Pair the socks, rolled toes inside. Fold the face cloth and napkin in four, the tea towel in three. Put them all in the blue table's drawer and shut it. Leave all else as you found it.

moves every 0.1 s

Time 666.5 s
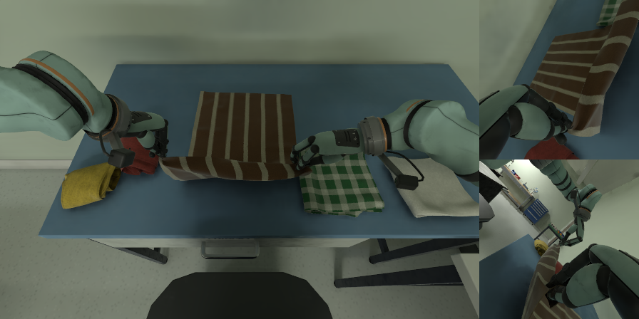C559 R529590304453588502412453504000t510536604i518538604m502543606e625572258 L461586308492599485453483413000t511455602i519456606m504468600e381532277 E500548

hold
R501501499 L499501501499500501500
R501504500500499500500 L500504502497499502500
R502507502500498500500 L501507504495499503500
R502509504500498501500 L502510507494499504500
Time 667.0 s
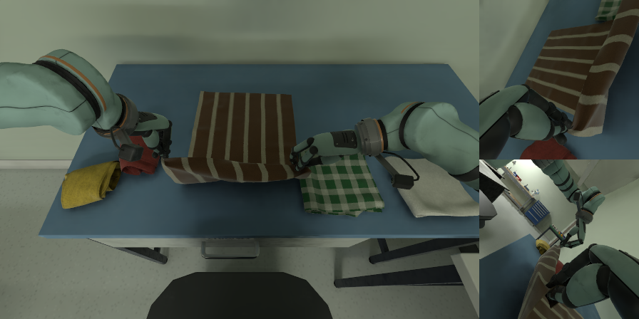C559 R530592305452588501412452502000t510536604i518538604m502543606e624573258 L462589310489597479455476414000t511455602i519456606m504468600e383533279 E500548

R503510506500498501500 L503511509494498504500
R503509507500498501500 L503510510493497504500
R503508508500498501500 L502509512493497504500
R503507509 L502508513494498504500
R503506511500499501500 L502507514494498503500
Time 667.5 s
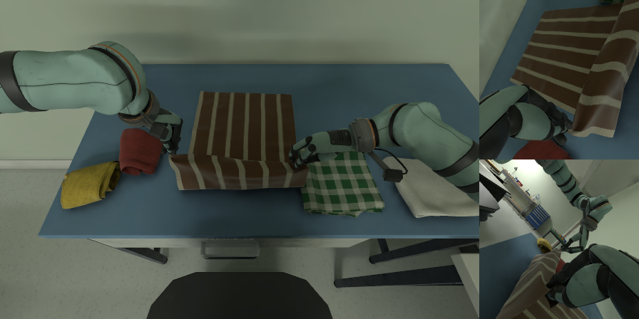C559 R531598310450587499413450500000t510536604i518538604m502543606e621578259 L463595316484593466461462416000t511455602i519456606m504468600e390536287 E500548

R503505512500498501500 L502506514494497503500
R503504512 L502506515495497503500
R503504511500499501500 L501506515495497503500
R502505510 L501507514494497503500
R502505510501499501500 L501507513494497503500
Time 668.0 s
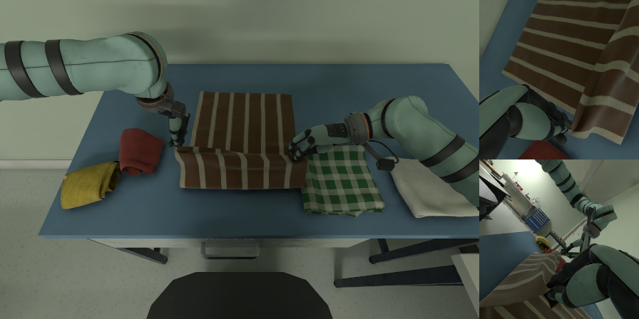C559 R532601317448586498415448498000t510536604i518538604m502543606e617581262 L464599323482587455467451419000t511455602i519456606m504468600e397538293 E500548

R503505511501499501500 L502507514495497502500
R503505511500499501500 L502508514495497502500
R502506510500499501500 L501509513494497503500
R502506510500499501500 L501508513494496502500
R502505510500499501500 L501508513494496502500
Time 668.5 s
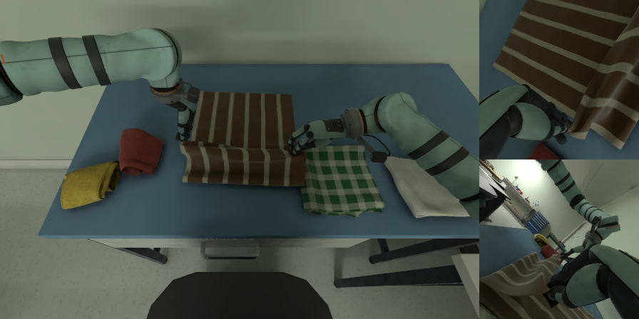C559 R533605323446584497416446496000t510536604i518538604m502543606e613584266 L466604330482580443475441424000t511455602i519456606m504468600e405541298 E500548

R502505510 L501508514494497502500
R503505511501499500500 L501507514494497502500
R502505512 L501507514494497502500
R502505511500499501500 L501507514494498502500
R502505511 L501507513494498502500
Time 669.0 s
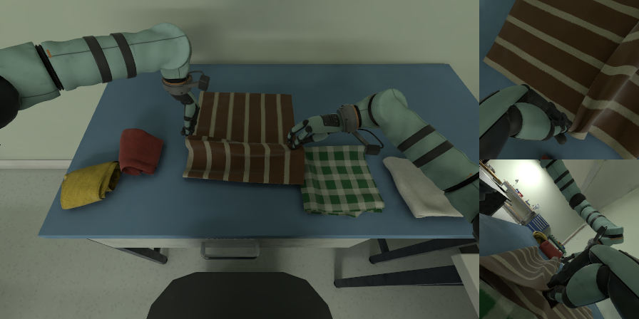C559 R534609330444583495417444494000t510536604i518538604m502543606e609585270 L467609339482571431482429432000t511455602i519457606m504468600e415545303 E500548

R502504511 L501507513495497502500
R502504510500499500500 L501506512495497502500
R502502508 L500504509496498501500
R501501505 L500502506498499501500
R500500502 L499500502499500501500
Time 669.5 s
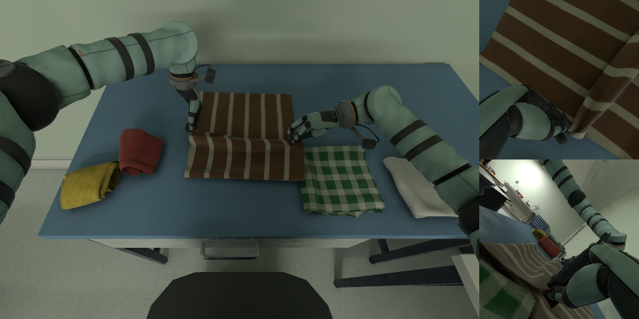C559 R535611335444583495418444493000t510536604i518538604m502543606e605586274 L468612344484564425486423437000t511455602i519457606m504468600e426548305 E500548

hold
hold
hold
R500498500 L499499501
R500498502 L499499503
R500499505 L499499506
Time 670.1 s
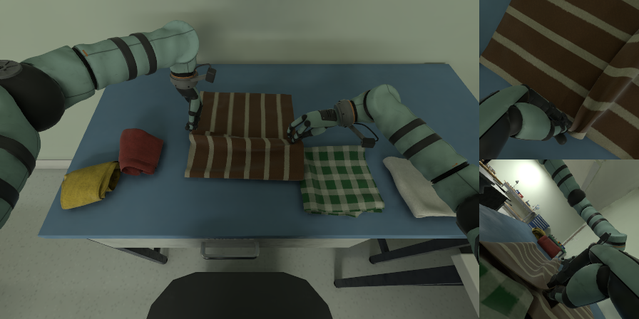C559 R535612336444583495417444493000t510536604i518538604m502543606e604585275 L468612345483564425486423437000t511455602i519457606m504468600e427549306 E500548

R500499507 L499499507
R500499505 L499499505
R500499503 L499499503
L499498501
L499498500
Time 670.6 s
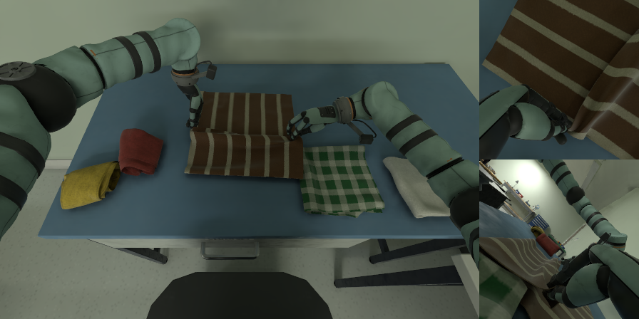C559 R535612339444583495417444493000t510536604i518538604m502543606e602585277 L468612348483564425486423437000t511455602i519457606m504468600e431550306 E500548

R500498499
L499498499
Lt505477485i496524487
Rt506520490i499491495m501494496 Lt504487493i497515493m500495502
R500498499t504499498i500509501m501508499 Lt502509501i499497499m499481505
R500498500t503484501i501520502m501512499 L499498500t501523502i500483500m499471506
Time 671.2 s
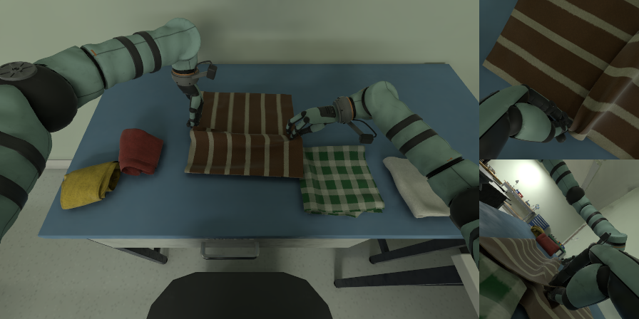C559 R536612339444583495417444493000t509535603i517542604m502548605e602585277 L468612348483564425486423437000t512455601i520456605m504464600e431550306 E500548

R500498500t504481501i501520501m501515499 L499498501t501525502i499484500m499475505
R500498500t503482501i501518500m501513500 L499498501t501534503i499481499
R500498501500500499500t501492500i500508500m501507500 L500498501t499518501i498492499m500491501
R500498501t500498500i500503500 L500498501t499506500i499497500
R500498501501500499500t500501500i500499500 L499498500t499498501i499501501
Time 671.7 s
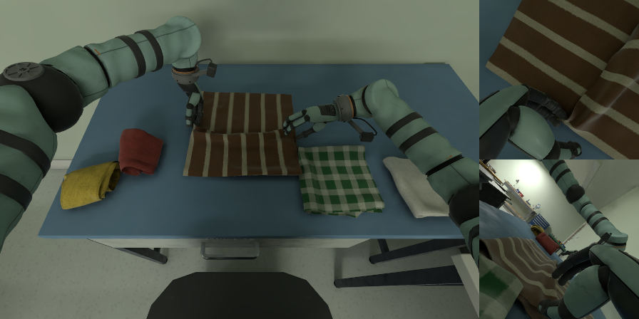C559 R536612340445583495417445493032t513517604i518562605m504561605e602584278 L468612349483564425486423437033t513485604i518438605m503440605e433550306 E500548

R500497501 L499498500
Rt500501500 L499498500t500498500
R500498500 L500498500i500501500
hold
L499498499
hold
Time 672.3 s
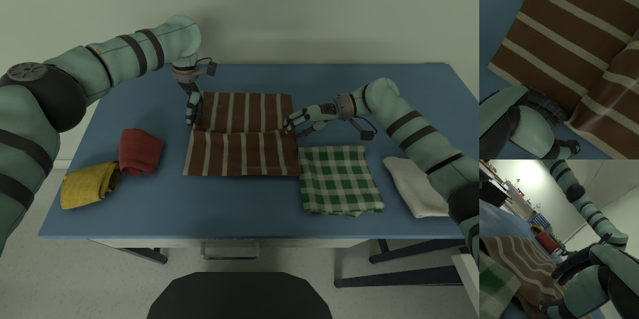C559 R536612341445584495417445493030t513518604i518561605m504561605e601584278 L468612350483564425486423437030t513482604i518439606m503439605e434550306 E500548

hold
hold
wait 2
R498498499 L498498497
hold
L499499498
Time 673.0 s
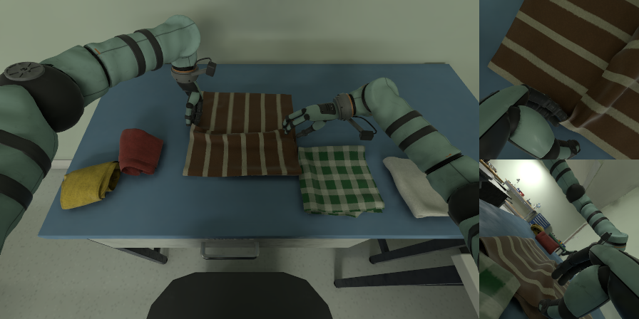C559 R536612341445584495417445493030t513518604i518561605m504561605e601584279 L468612350483564425486423437030t513482604i518439605m503439605e433550306 E500548

hold
hold
R502498499500501499500 L499497500501500500500
R505498500 L499496502502500499500
R507496501500501498500 L498495504504500499500
